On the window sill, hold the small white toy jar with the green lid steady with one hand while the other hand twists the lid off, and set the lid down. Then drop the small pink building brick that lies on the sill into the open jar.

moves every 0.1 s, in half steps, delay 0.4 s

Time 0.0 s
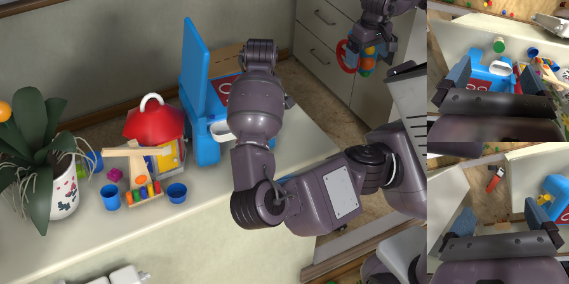C544 R599722555500600500410500457094e656704616 L522725506500600500410500457094e516720430

hold
R501494497e494504501 L501494497
R503482494503500501500e485506497 L502482495503500501500e500488496
R504466491e485498490 L504466491e498474492
R504452491503500501500e493482483 L504454491503500501500e498458492
R503442494503500501500e499472478 L505444493503500501500e495452496
R503440496e503470476 L510430481506500503500e503454485
R499450498500500500500e508470477 L516426466510500506500e514458467
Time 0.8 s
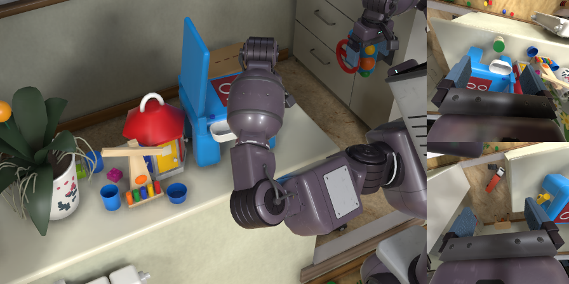C544 R600718554500600501410500457094e654704615 L523721505500600501410500457094e516718429

R501456497e513470477 L522424452515500508500e521462455
R502458499e517466477 L524426448515500508500e521464450
R500458500e519466476 L525424446515500508500e524462448
R499462503e519468476 L524428448515500508500e524464451
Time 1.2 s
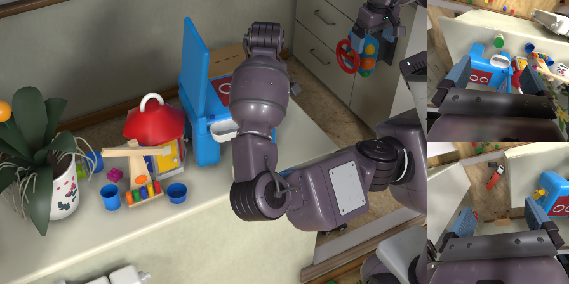C544 R600705553499600502410500457094e654697610 L525707500497600506410500457094e517708425

R498462505e519468476 L524430448515500508500e522468452
R498460505e521466475 L525432446514500506500e522468452
R498462505e522464474 L526430443514500506500e524466451
R497468506497500499500e523466476 L524438451513500507500e519466456
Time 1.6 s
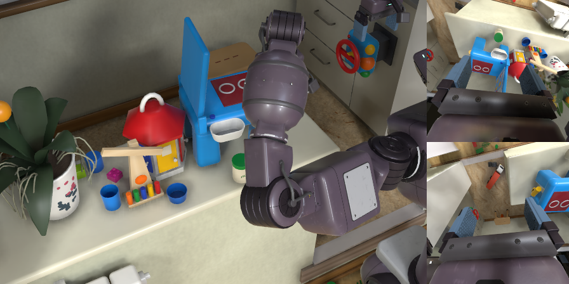C544 R600696553499600502410500456094e658690605 L530691489491598518410500457094e522700415

R496482509e522474481 L516458466509500504500e518470461
R495498512496500497500e511492492 L507482487e509482479
R496506509
L497500504
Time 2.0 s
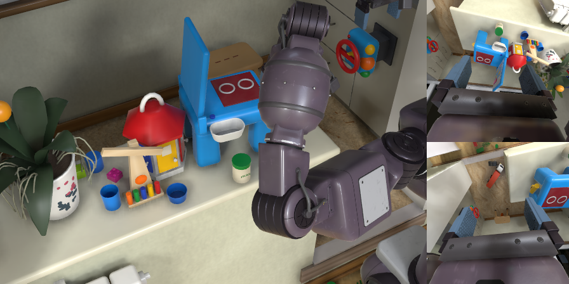C544 R600688554499600501410500457094e663683599 L536676477486595528410500457094e527693405

hold
hold
R499504494e504494500 L492502502503502505500e494508506
R494520497500502500496e507494501 L477510517504504507500e484518513
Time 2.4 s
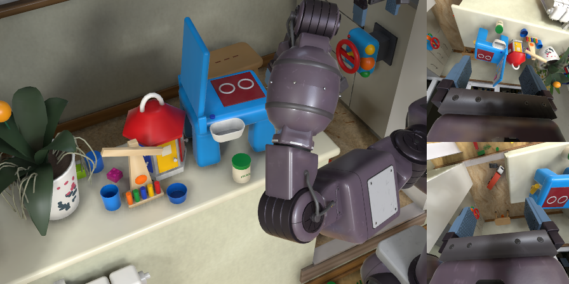C544 R599689556501600499410500457094e664682599 L536674477486595529410500457094e528691402

R489536497500504500500e510492501 L460520531507506512500e477526517
R485546490501506502491e511488499 L446526534508510519500e476534515
R484562483501508502500e512484498 L430536538508514527500e481542510
R481576485500508500492e507486496 L413546545509518534500e493540495
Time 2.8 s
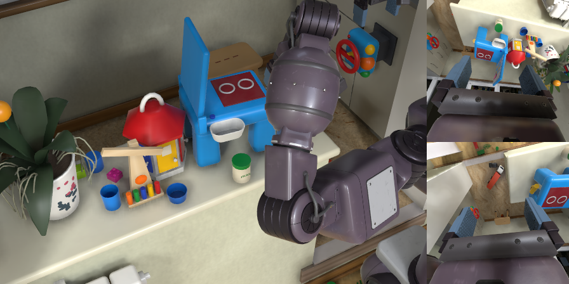C544 R599690555500600500410500457094e665681599 L534675477484594531409498459094e526693403

R476584490500508500500e496504500 L403556543506520540500
R476582486500510500495 L404560529501522545500
R480584479500510500500 L408568515495526550500
R477584483498508501495 L410574510490528553500e520552465
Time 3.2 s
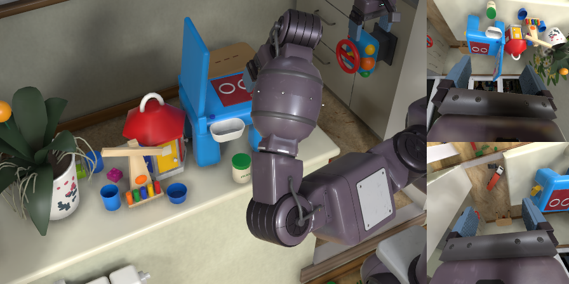C544 R595703552500600500408500462081e667679598 L520682486471588539407484467094e523700405

R476584486498508501500 L417582502484530554500e523558463
R478584485501510502495 L426588497480532556500
R479584482501510502500 L438592490474534557500
R480584484500508500495 L448594487470534557500
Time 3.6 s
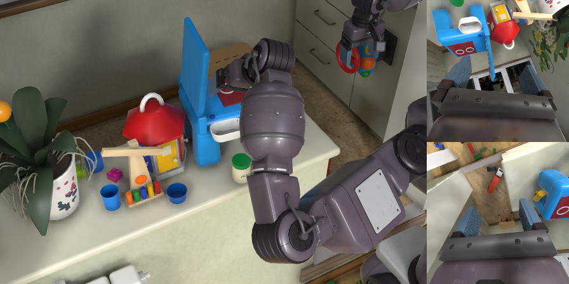C544 R590721549500600500405500468071e662686599 L501696491451575544413452485094e526709398

R476584486500508500500 L460598490466536555500
R476580486500508500497e471536493 L471600493465538553500
R482570487500508500500 L483600493462538552500e537538471
R487556489501506502500 L492598498462538552500e533552478
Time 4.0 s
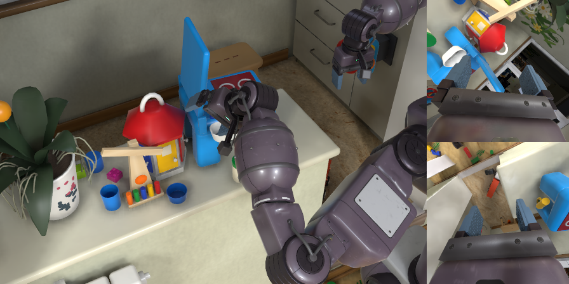C544 R586739546500600500403500475061e656694599 L487715490434560546439422514094e533719389

R489542492501504502500 L503598505463540549500e531548481
R493528495500504500500 L512598509465540548500e528538485
L524594514466540550500
R501502497 L533592519467542549500
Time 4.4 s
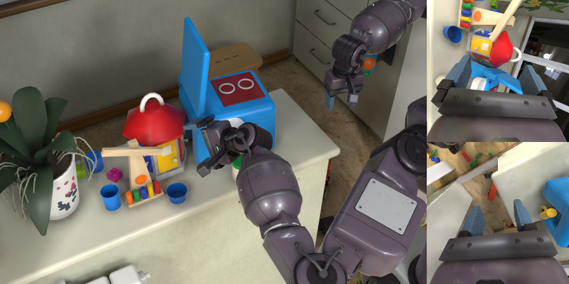C544 R582754543500600501402500480058e650702597 L482736489427545551480414548094e541728383

L541590526469542548500
L548588531470544550500
L556580533476544552500
L564572534478544553500
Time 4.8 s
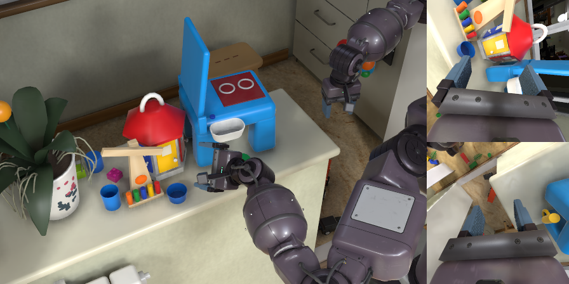C544 R581758542499600501402500482058e649703597 L487756492430533563527431567094e546736381

L569566535483542552500
L572558536485542549500
L567548532489536542500
L557536526492530536500
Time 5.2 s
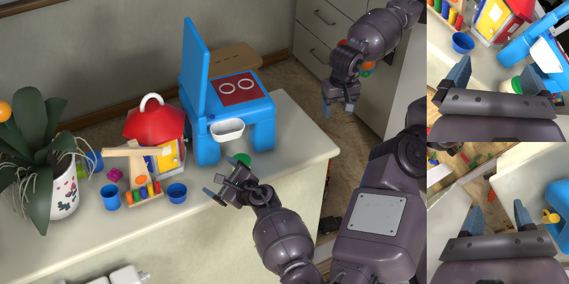C544 R581758542499600501402500482058e649704597 L498773499441521578569462562094e551750382

L542524518495522525500
L526514511498514517500
L514506504
hold
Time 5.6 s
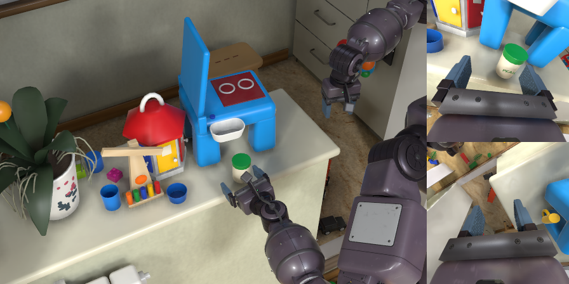C544 R581758542499600501402500482058e649704597 L512783506458512590590493543094e560764384

L500500500
hold
hold
hold
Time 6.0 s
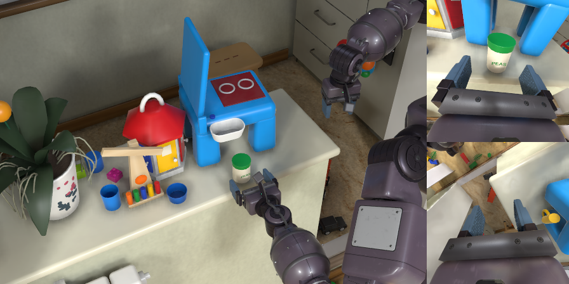C544 R581758542499600501402500482058e649703597 L515785508463510592593500537094e563768384

hold
L497500506503502501500
L494502514503502501493
L490504528505500502500
L488506536508500502487
L487508539508500502500
L486508537506500503494
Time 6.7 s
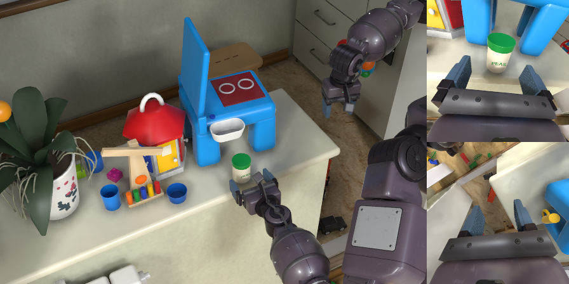C544 R581758542499600501402500482058e649704597 L515785509463508593593500537094e562770386

L487506534
L490506528
L493504517
L496502509
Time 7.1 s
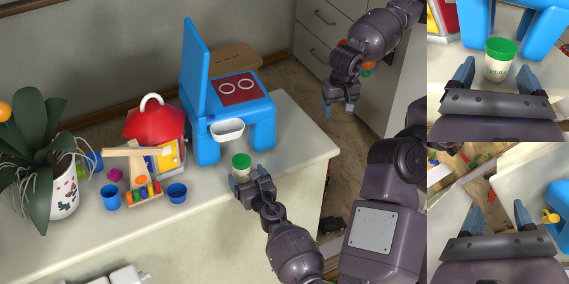C544 R581758542500600501402500482058e649704597 L512787516463503593593500537075e560778393

L498502505
hold
hold
L500500500502500499460
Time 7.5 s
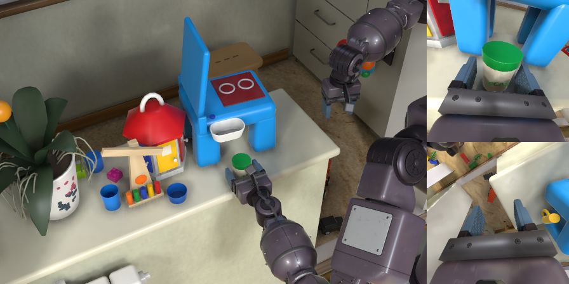C544 R581758542500600501402500482058e649703597 L510788521463502593593500537075e557780397

L500500500502500499460
L500500500500500500460
L500500500500500500460
L500500500500500500460
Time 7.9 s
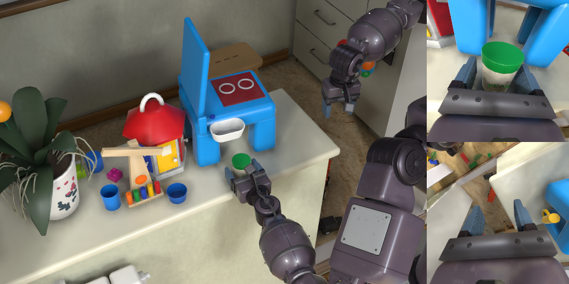C544 R581758542500600501402500482058e649703597 L510788522463502593593500537075e557781397

L500500500500500500490
L500500500500500500490
L500500500500500500490
hold
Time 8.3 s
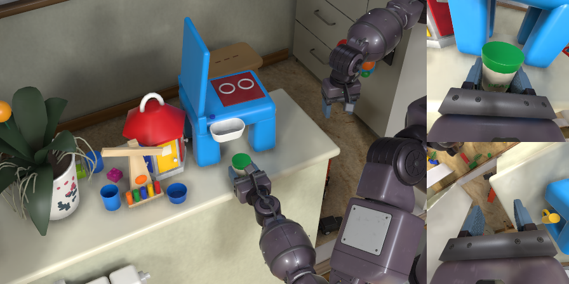C544 R581758542500600501402500482058e649704597 L510788521463502593593500537052e557781397

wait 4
R496502500500504500500 L504498500
R490502499500508500500 L510498501
R484504495500516500500 L522496506
R478506494500522500503 L533494512
R472510490500528500500 L549494515
R465510489498534501505 L562496519e509510504
